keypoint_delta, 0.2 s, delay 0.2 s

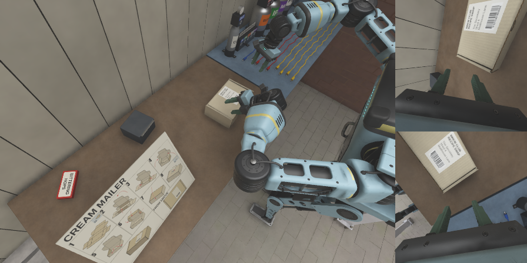R 354 657 799, -13 99 0, -57 -8 82, 50. L 200 683 547, -59 71 39, 58 71 -40, 50. Base. Camera 858, 6 86 51, 100 -7 0

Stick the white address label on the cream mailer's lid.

R500502501501499501501500501 L499502500500499499500500499 B500500500
